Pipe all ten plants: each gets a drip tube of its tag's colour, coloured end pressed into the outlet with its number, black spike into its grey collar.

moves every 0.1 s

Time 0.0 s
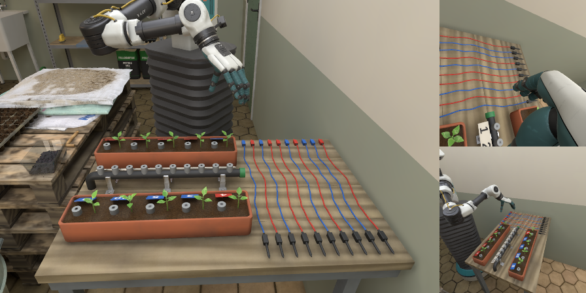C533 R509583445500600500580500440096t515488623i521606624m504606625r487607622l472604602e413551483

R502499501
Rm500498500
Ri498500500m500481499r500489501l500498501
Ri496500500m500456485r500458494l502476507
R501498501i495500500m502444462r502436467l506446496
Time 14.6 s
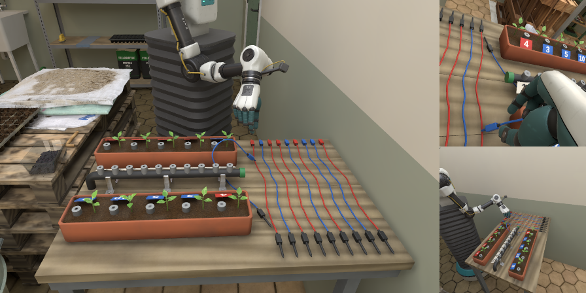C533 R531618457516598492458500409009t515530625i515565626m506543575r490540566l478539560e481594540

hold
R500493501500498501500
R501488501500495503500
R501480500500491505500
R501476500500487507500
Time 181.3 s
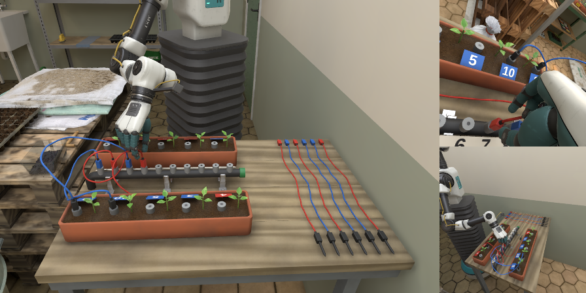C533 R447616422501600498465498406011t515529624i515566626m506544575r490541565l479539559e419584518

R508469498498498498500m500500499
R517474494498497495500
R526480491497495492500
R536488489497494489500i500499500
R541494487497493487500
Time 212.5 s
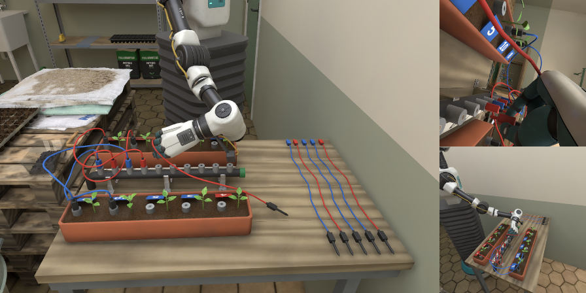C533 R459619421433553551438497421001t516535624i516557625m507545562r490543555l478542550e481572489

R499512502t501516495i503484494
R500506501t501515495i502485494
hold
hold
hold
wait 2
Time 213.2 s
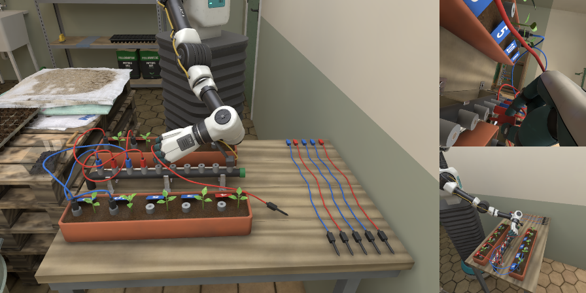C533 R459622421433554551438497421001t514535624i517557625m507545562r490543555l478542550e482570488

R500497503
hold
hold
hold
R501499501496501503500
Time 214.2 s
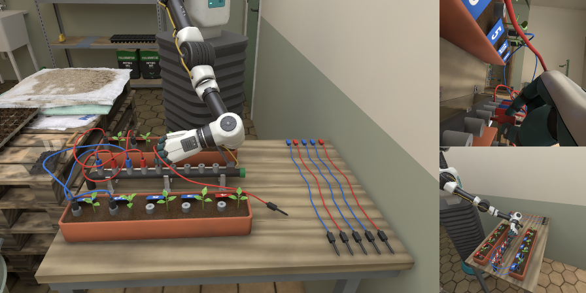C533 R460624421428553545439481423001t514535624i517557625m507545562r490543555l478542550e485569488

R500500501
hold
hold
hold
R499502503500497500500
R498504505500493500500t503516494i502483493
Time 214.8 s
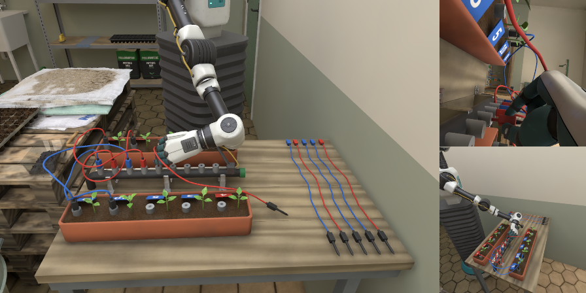C533 R460624421427553544440481422001t513535624i517557625m507545562r490543555l478542550e485568487

R499506506500492500500t504519493i502480491l500499501
R499507507500492500500t506522491i503477489
R500507505500492500500t508525490i505474487
R500505505501492500500t508528488i506471485
R500505505501495499500t508530486i506468482
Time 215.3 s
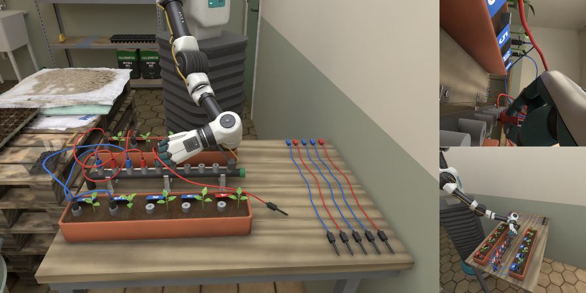C533 R459626422422553533452481415000t511537623i516558625m507545562r490543555l477542551e479579497

Rt509530486i507468483
hold
R499504504501500500500
hold
R499503504t508522491i505475489
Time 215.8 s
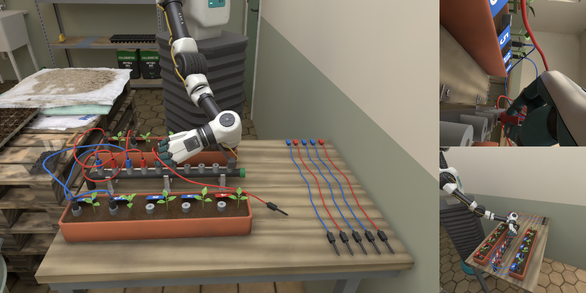C533 R459626422421553531453481414000t511537623i516558625m507545562r490543555l477542551e478581498

R500501503500500498500t503508498i502491497
R500498502498500495500t500499500i500501500
R498497502496498489500t500497500i500503500
R497496503495496482500t500497500
R495494504494495477500
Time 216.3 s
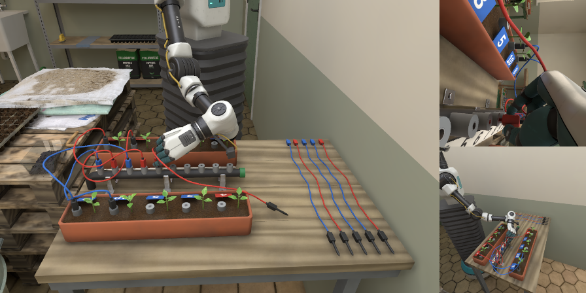C533 R459626422432569525453485413004t510534623i516561626m507545562r490543555l477542551e472586502

R495493504493494474500
R495491504492493472500t500499500m500500501r500500501
R494488503491493470500t502498501i500501500m500500502r500499502l500500502
R493486503491493469500r500499503
R493485503492493470500t502499501m500500502r500499503l500500503
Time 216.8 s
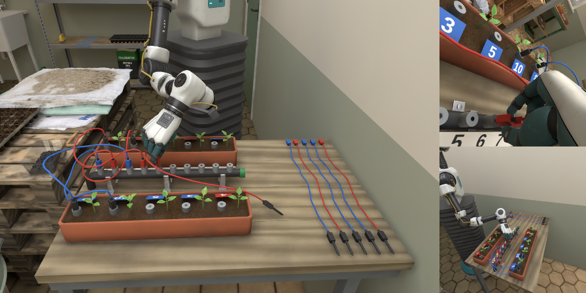C533 R457623422473596507459495409007t512532624i516562626m507545564r490542558l477541553e445591511

R495486503493494474500t502499500m500498505r500498509l501498504
R497488502494495478500t502499500m499497507r500499505l501499503
R499492502496497485500m499499509r500500504l502498504
Rt501500500m499501508r500500502l501499503
Rt501500500
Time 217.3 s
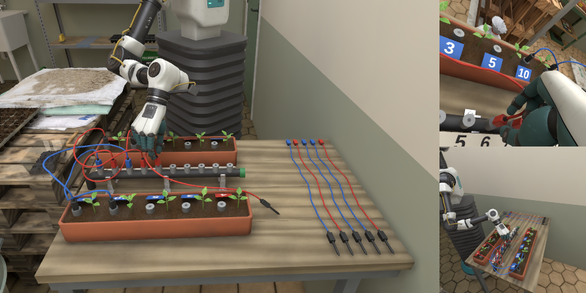C533 R457620423500600499465499406007t514531624i516563626m506543574r490541565l479539558e419582512

Rm500501501l500500502
Rr500500501
hold
R500499500
R500500499
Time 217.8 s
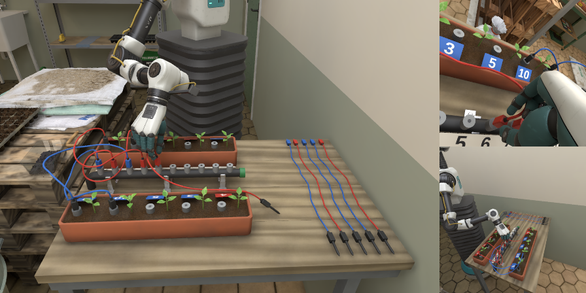C533 R457620423500600499464499407007t515531624i516562626m506544574r490540566l479539560e419582512

hold
hold
R501498500
hold
hold
Rt500504500i500495500
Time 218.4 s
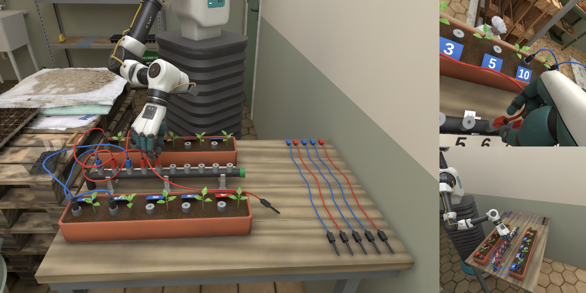C533 R457620422500600499464499407007t515531624i516562626m506544574r490540566l479539560e419582512

R501498500
Rt500504500i500494500
R500498501t500504500
R500499501t500502500i500496499
R500500501t501512496i502486495m500500498r500500498l500500498
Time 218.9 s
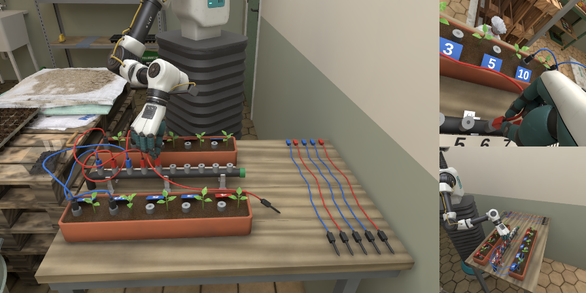C533 R457620422499600499464499407000t515537624i516555625m506544574r490540566l479539560e419582512

R501501501t501504499i501494498m500500499r500500499l500500499
R501503501t501512496i502488495m500500497r500500498l500500498
R502505501t502520492i504480491m500500497r500500497l501500497
R502508502t502522491i504478490m500500497
R502511502t502521491i504479490m500500497r500500497
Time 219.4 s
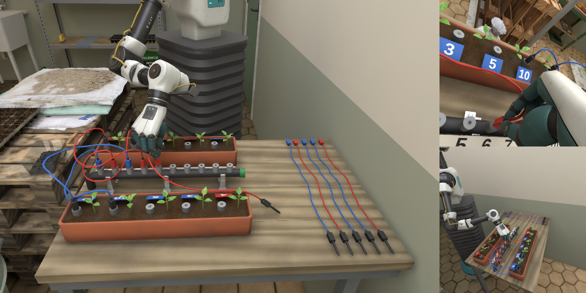C533 R457620422499600498465498406000t515538624i517553625m506544570r490540562l479539556e420582512

R501514503t502520492i504480491m500500497r500500497l501501498
R501516503t501518493i503483492m500500497l501501498
R500519504t501515495i503485494m500500497r500500497l500501498
R500518503t501513496i502487495m500500497l500500498
R501518504t500512496i501488495m500500497r500501497l500500498
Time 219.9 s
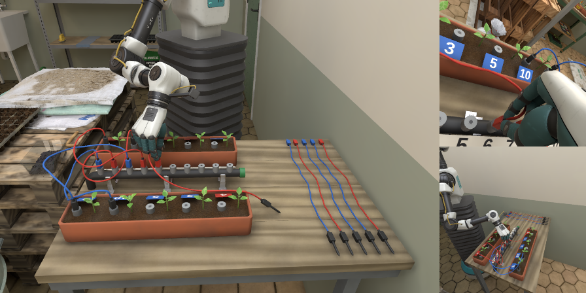C533 R457622422500600497465497406000t516538624i517553625m506544566r490540559l479540553e421583513

R501518504t500511497i501489496m500500497l500501498
Rt501510497i502490497
Rm500501498r500501499
Rt500509497i501491497l500501499
Rt500507498i501494498r499501499
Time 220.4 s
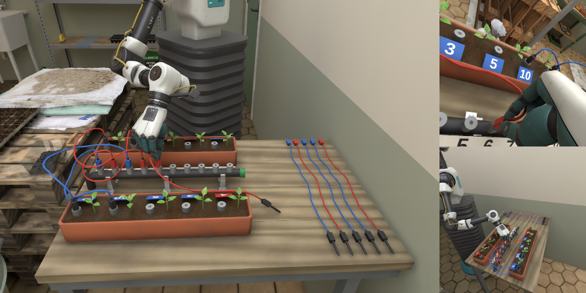C533 R457622422499600496465496406000t516537624i517552625m506545563r490542556l478542551e421583513

Rt500506498i501495498l500501500
R500517504t500503499i500499499m500499503r500500502l500499501
R500515504t500497500i499506500r500499506l501499503
R500512503502501500500t499493501i498511501m500499506l501498507
R500507502t499492501i498512501m500499508l500498505
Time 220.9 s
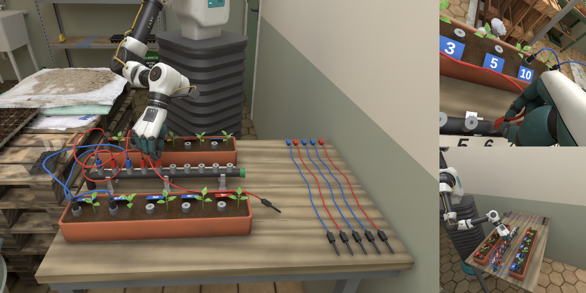C533 R457622422500600497464497407000t515534624i517553623m506544568r490541561l479540556e421583513

R501501502500500500500t500492501i498514502m500499508r500500502l500499502
R501493501t500497500i498515503m500499506r500500502l500500502
R502480500498501501500i499509501m500500504r500500502
R502472500498502501500t500501500i499506501m500500503r500500502
R503470500498503501500m500500501r500500502l500500501
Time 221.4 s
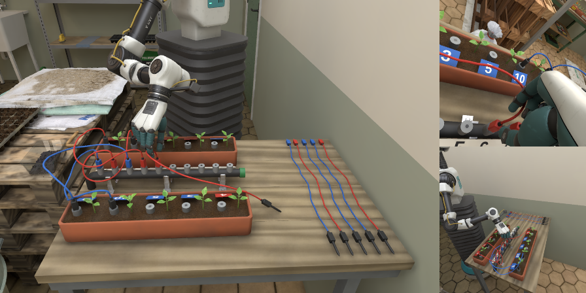C533 R458615422499600495463495407012t515529624i515569626m506544577r490541564l478540558e419582512

R503469499497504501500t500501500i499501500m500500498
R503476499497504501500i500499500r500499501
R503484500498503501500i500497500r500499501l501499501
R502491500i501495500
hold
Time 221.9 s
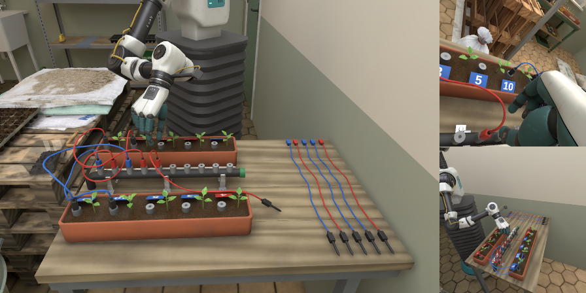C533 R458606421497600492458491410010t515530624i515566626m506544575r490540566l479539560e420581509

R501499501
hold
hold
B500500502
B500500513
B500500530
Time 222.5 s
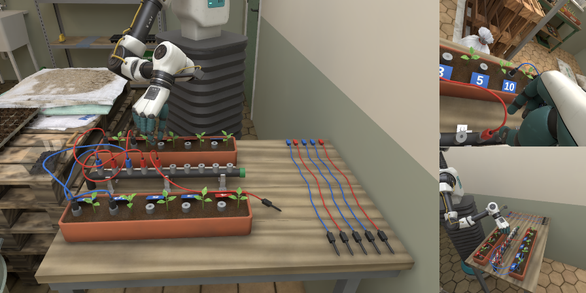C533 R460607421497600492460492409009t515530624i515564626m506544575r490540566l479539560e421581508

B500500544
B500500548
B500500539
B500500521
hold
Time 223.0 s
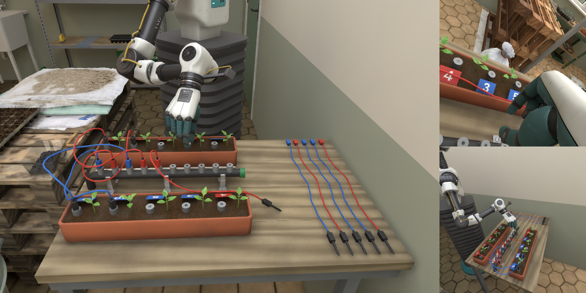C533 R482607418498600492472492404009t515530624i515564626m506544575r490540566l479539560e431581499

hold
R504498501500501499500 B500500500
R510498500499502497500
R520498498498503495500
R528498495497504493500
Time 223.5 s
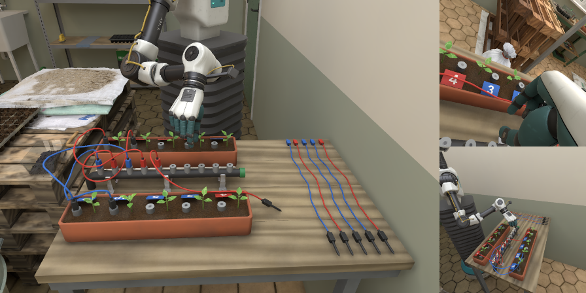C533 R486607418502600491470492405009t515530624i515564626m506544575r490540566l479539560e436584500

R537498491497505491500
R542498488496507490500
R544498487495507490500
R545499487495507491500
R544499487495508491500
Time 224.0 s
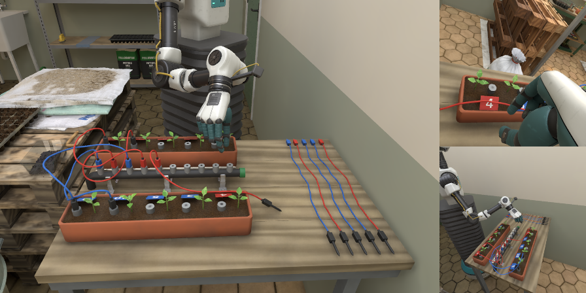C533 R507606412517597483458492410009t515530624i515564626m506544575r490540566l479539560e462590502

R544500487494508491500
R541503488494508491500
R537508489494508492500
R529518491494508492500
R520528494495508492500
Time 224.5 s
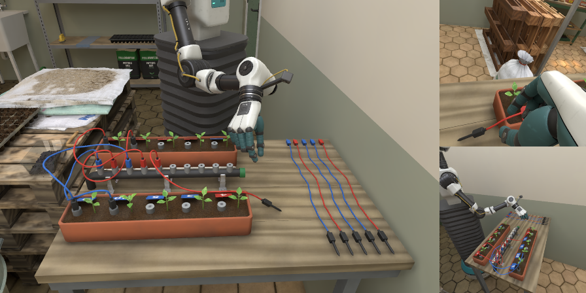C533 R528610405528591471444491418009t515530624i515564626m506544575r490540566l479539560e482588503

R510537497497508493500
R504542499497508495500
R501542500498506496500
R500537501499504497500
R499528501
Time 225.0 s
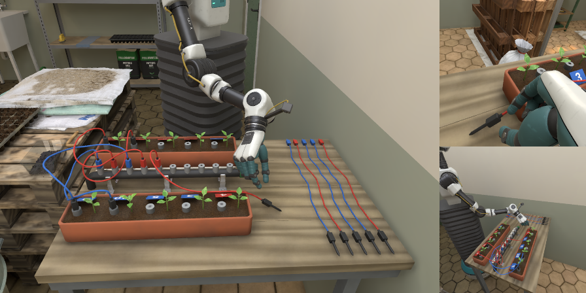C533 R531631403532588464434493425009t515530624i515564626m506544575r490540566l479539560e486587505

R500521501
R500513501
R500507501
hold
hold
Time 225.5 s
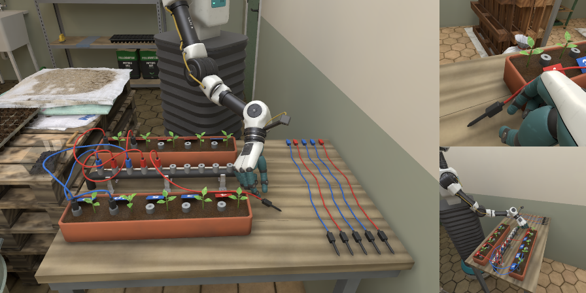C533 R531639403532587463433493426009t515530624i515564626m506543574r490540566l479539560e487587505

hold
R501495501500498501500
R503491502501496503500
R505484502502493506500m499500500
R507480503503490509500
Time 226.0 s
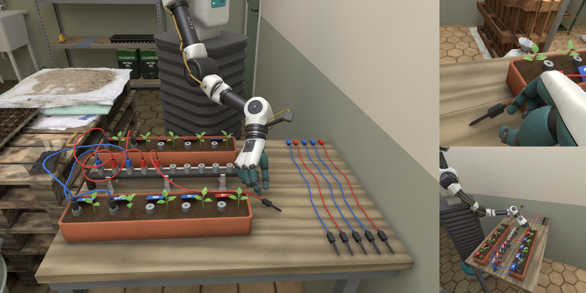C533 R532635403529590467439491421009t515530624i516564626m506544575r490540566l479539560e487587505

R507481501504488510500
R505485498504487511500
R503490494504486511500
R501493491504486511500m501500500
R500494490504487511500
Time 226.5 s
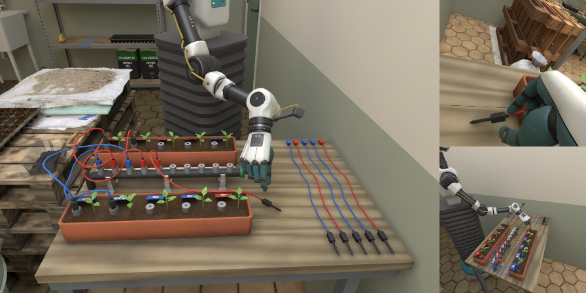C533 R534630401517596480462487408009t515530624i516564626m506544574r490540566l479539560e489584501

R501494491504487511500
R502494492504486511500
R501495492504487511500
R500498493503489509500
R500502496502492507500
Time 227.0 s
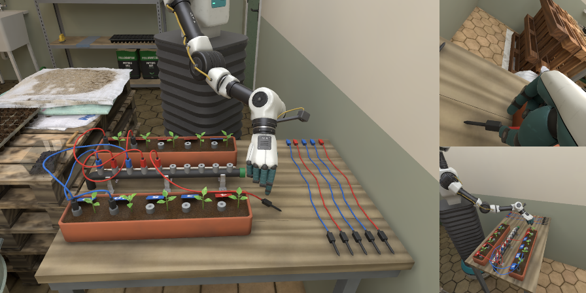C533 R534629396503599488485489402009t515530624i516564626m507544574r490540566l479539560e493578495

R500504499
R500504500
R500501501500500500500
hold
R500498502
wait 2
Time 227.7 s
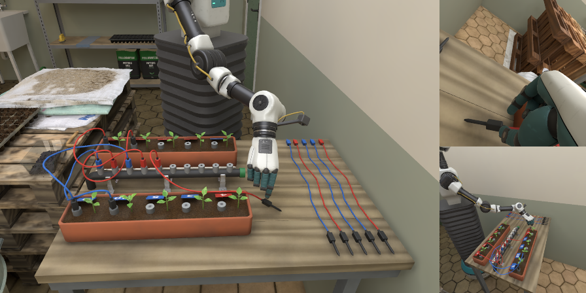C533 R534631396501599489488489401009t515530624i516564626m507544574r490540566l479539560e494577494

hold
R500498502
R500497503
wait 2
R500498501
hold
R500499501500499500500
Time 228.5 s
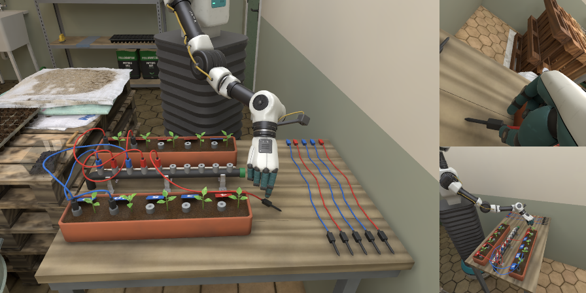C533 R534631396501599489488489401009t515530624i516564626m507544574r490540566l479539560e494577494

R500501501500498501500
R500503500501497501500
R500504500501497501500
R500504500500497501500
R500504501500497501500
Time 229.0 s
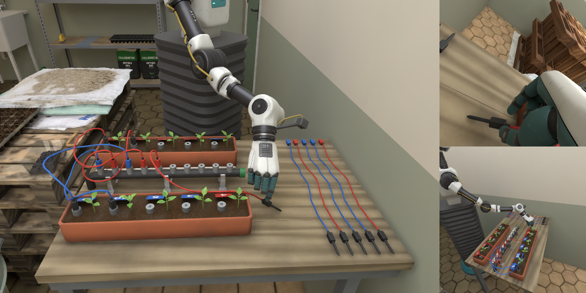C533 R534634396499599490493490401009t515530624i516564626m507544574r490540566l479539560e494576493

R500503501501496500500
R500504501501496500500
R500504501500497501500
R500504501500498501500
R501503501
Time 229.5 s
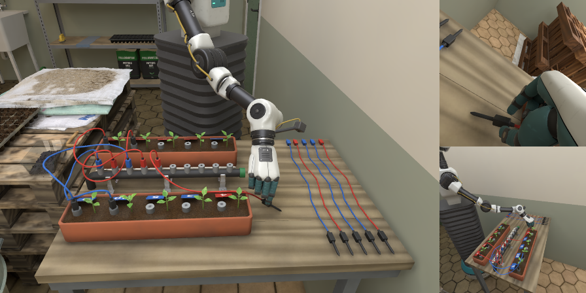C533 R534637396499600491498491400009t515530624i516564626m507544574r490540566l479539560e494575493

R500504500500499500500
R500504500500498500500
R499504501
R500503502
R500502501
